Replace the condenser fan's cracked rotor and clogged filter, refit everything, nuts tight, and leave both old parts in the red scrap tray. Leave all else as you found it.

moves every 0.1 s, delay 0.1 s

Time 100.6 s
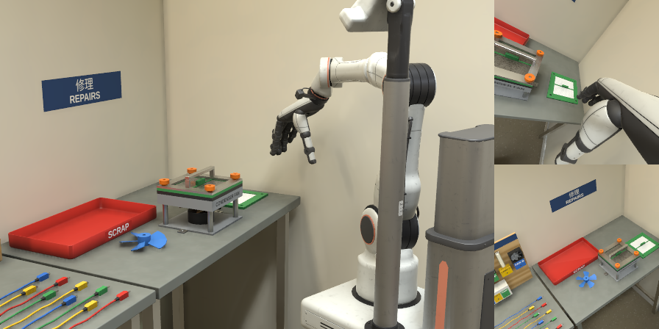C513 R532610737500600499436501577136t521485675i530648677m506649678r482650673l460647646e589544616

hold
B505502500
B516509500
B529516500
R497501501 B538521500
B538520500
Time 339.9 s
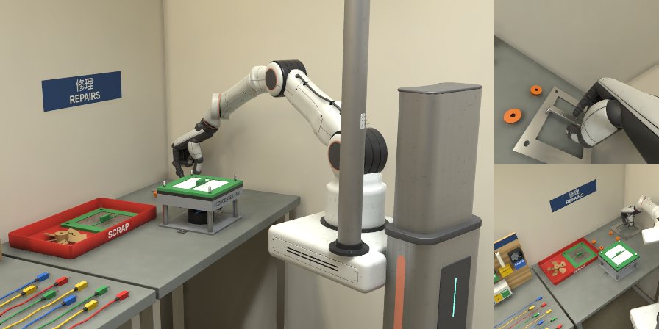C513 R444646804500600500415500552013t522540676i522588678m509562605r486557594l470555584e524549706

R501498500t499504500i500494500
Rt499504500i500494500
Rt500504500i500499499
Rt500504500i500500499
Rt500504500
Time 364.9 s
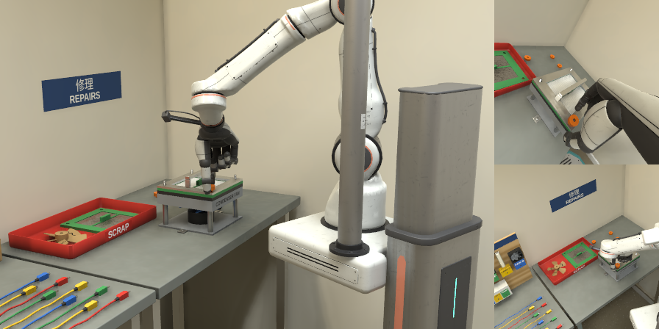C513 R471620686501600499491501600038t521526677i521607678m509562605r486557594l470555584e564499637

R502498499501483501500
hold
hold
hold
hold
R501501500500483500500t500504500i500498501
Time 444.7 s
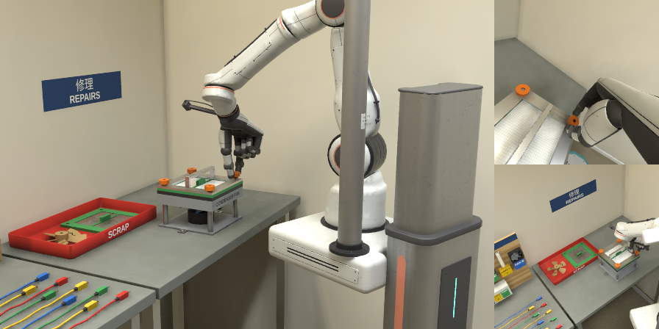C513 R488619720500600500544500590014t522541676i522589678m509564589r486559580l469559572e553500643

Rt500495500i499507500m500499502r500500502l500499502
Rt500490500i499513500m500500503r500497504
Rt500486500i500516500m500499510r500498508l501497507
Rt500490500i500512500m500499506l501499504
Ri500506500m499500509r500500504l501498507
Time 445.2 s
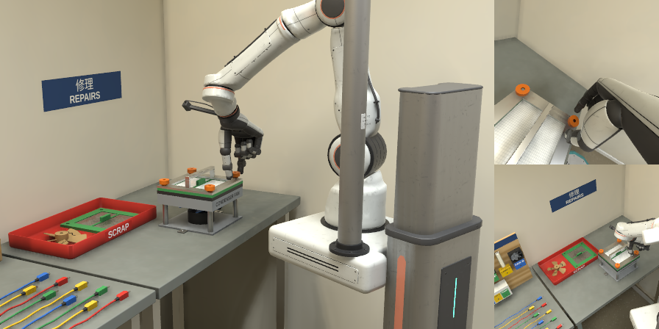C513 R488619720500600500544500590035t522527676i522605678m509562597r486557587l469557578e553500643

Rm499500507r500500503l501499506
Rm500500507r500500503
Rm500500503r500500503
R500499499m500500502r500500503l501500501
R497498492r500500503
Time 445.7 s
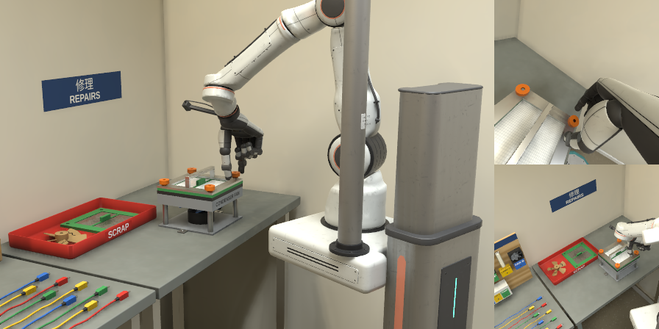C513 R488619720500600500544500590037t522526676i521607678m509562605r486557591l470556584e553500643

R494497486
R494497487
R497499490
R504500489
R510500485
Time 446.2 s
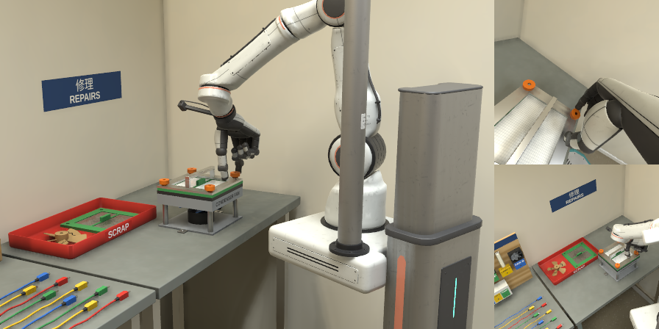C513 R485618715500600501544499590040t522526677i521611678m509562606r486557594l470556584e554499642

R507500481i500494499
R499500480i500492499
R489500483i501490499
R482500489i502491500
R479500499i502492500
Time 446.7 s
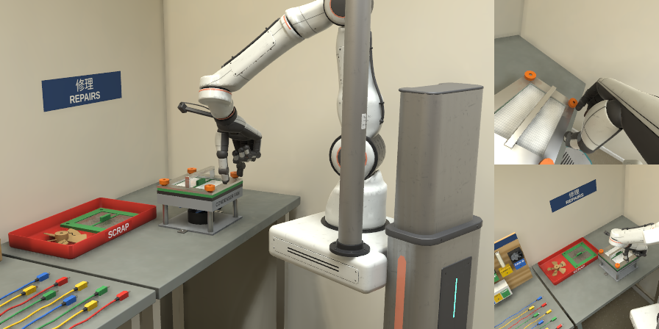C513 R485619705500600501545499589037t522526676i520607677m509562605r486557594l470556584e555499640

R479500509
R487500516i501500500
R495500519i500504500
R505499518i499504500
R512499515i499504500
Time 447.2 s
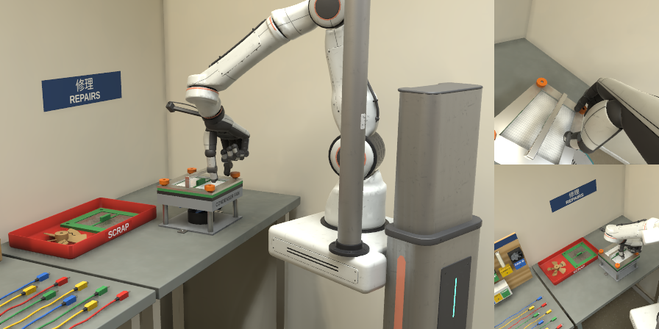C513 R478619712500600500544500590036t522526677i522604678m509562606r486557594l470556584e549500643

R519499509
R522500501i498506501
R523501491
R518501484
R508500480i499496500
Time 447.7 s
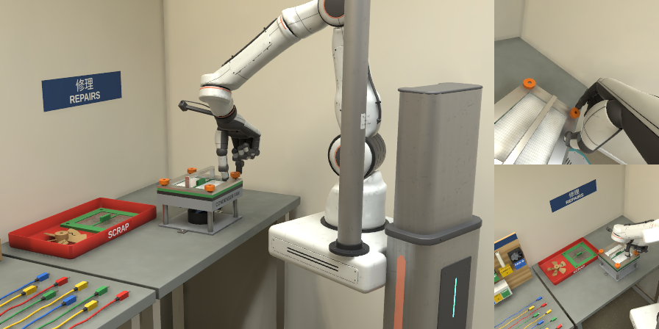C513 R487619714500600500544500590040t522526677i521613679m509562606r486557594l470556584e554499642

R499500479i500494499
R490500483i501492499
R482500489i501491499
R478499498i502492500
R478499508
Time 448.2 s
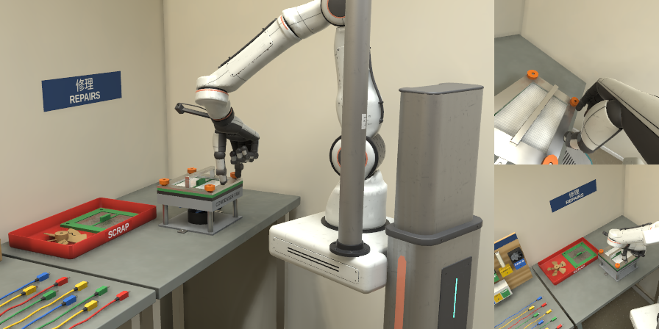C513 R484619705500600501546499589037t522526676i520607677m509562605r486557594l470556584e555499640

R485499516
R496500519i500502500
R505499518i500503500
R512500515i500504500
R519499509i499505500
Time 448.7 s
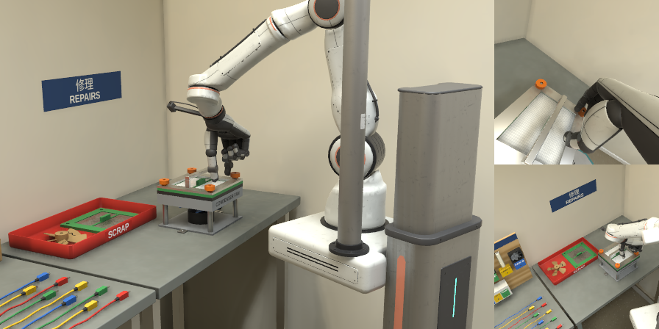C513 R479619714500600500544500590035t522526677i522603678m509562606r486557594l470556584e549500644

R523500501i498506501
R523501491i498505500
R517501484i498500500
R508500480i499496500
R499500479i500494500
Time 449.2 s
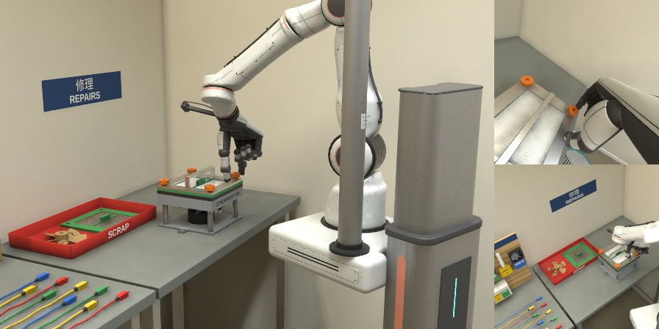C513 R488619712500600501544500590041t522526677i520614678m509562606r486557594l470556584e556499641

R490500483i500492500
R482500489i501491499
R479500498i502491499
R478500508i503492499
R484499516i502498500
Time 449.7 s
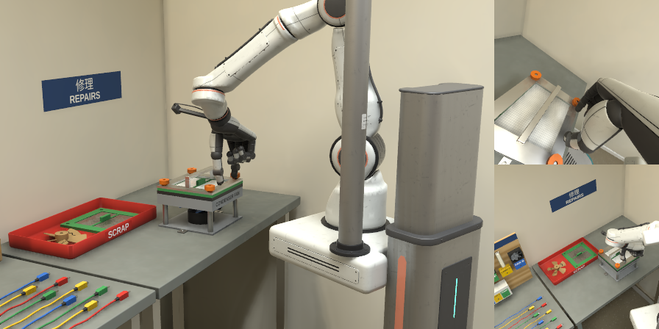C513 R480619707500600501545499589036t522526676i521604677m509562605r486557594l470556584e551500642

R495500519i501501501
R505499518i500503501
R512499515i499504501
R518499508
R522500501i498505500
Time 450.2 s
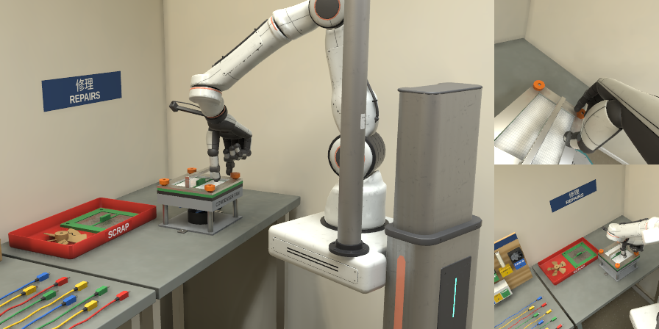C513 R480619715500600500544500590036t522526677i523604678m509562606r486557594l470556584e549500644

R523501491i498504500
R518500484i498499499
R508500480
R499500478i500494499
R490500482i501492499
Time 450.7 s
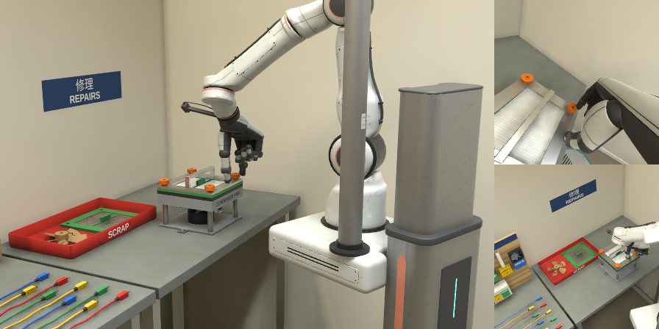C513 R488619710500600501544500590041t522526676i520614678m509562606r486557594l470556584e557499640

R483500488i501491500
R479500498i502491500
R478500508
R485500516i502498500
R495500519i500502500
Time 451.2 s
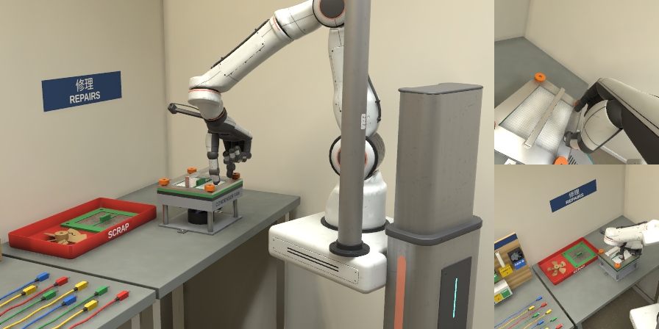C513 R479619708501600501545499589036t522526677i521604678m509562605r486557594l470556584e551500642

R505499518i500503500
R512499515i500505501
R518499508i499505501
R522500502i498507501
R517501498
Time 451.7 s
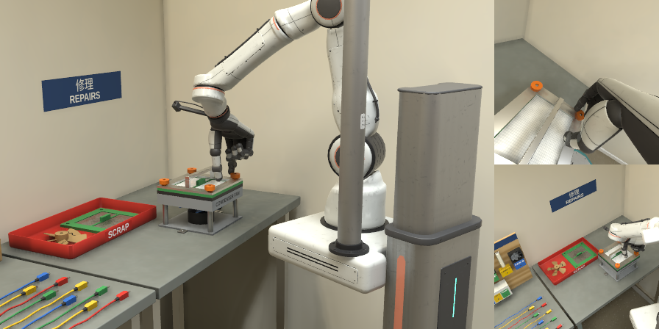C513 R482619716500600500544500590037t522526677i523607678m509562606r486557594l470556584e550500644

Ri498500500
Ri499498500
Ri499497500
R502500497i500496499
R507500492i500495499
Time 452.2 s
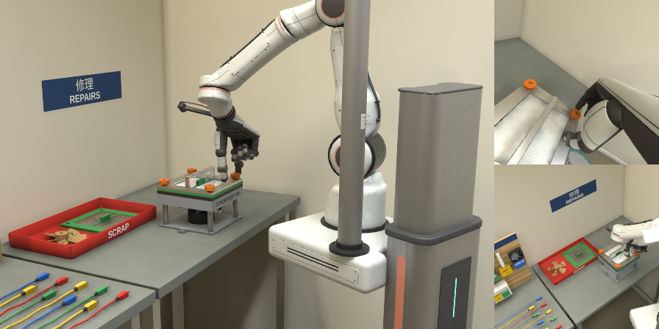C513 R485619715500600500544500590040t522526676i521611679m509562606r486557594l470556584e553500643

R511500485i500494499
R507500480i500492499
R499500479
R489500483i501491500
R483499488i502491500
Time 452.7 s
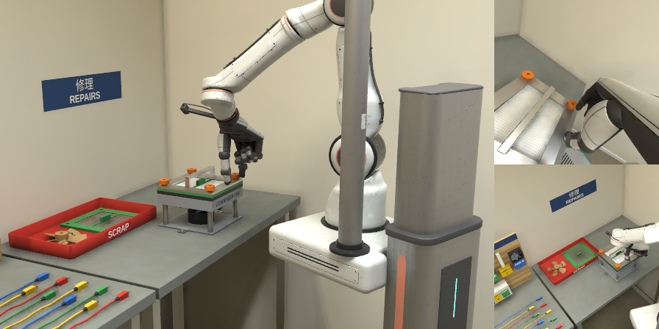C513 R486620707500600501545499589038t522526676i520608678m509562606r486557594l470556584e556499640

R485499494
R492500499
R498500497i500502500
R502499494i500504500
R514498497
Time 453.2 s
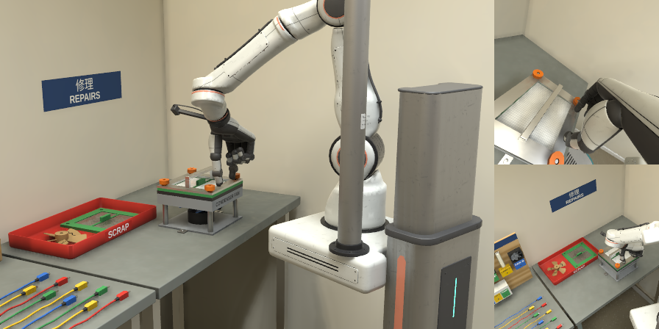C513 R482620704500600500544499590036t522526677i522603678m509562606r486557594l470556584e553499641

R526499504i500503500
R525499517
R515499528
R500500534
R490501534500497500500
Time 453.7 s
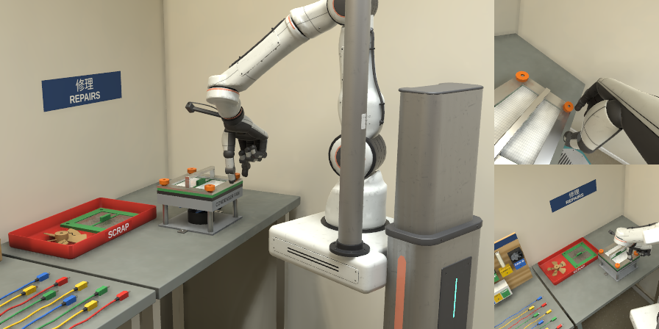C513 R490619714499600500544501590037t522526677i522607678m509562606r486557594l470556584e557499641

R492501522501481500500
R498499508502464500500
R502498499502457500500
R501499498501458501500
R501499500501472501500
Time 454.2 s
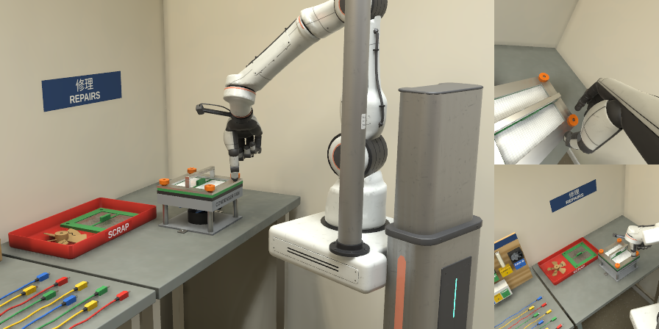C513 R488620720501600499486501599037t522526677i522607678m509562606r486557594l470556584e566499635

R501498500501489501500
hold
hold
hold
hold
R500500500500493500500t500505500i500497500
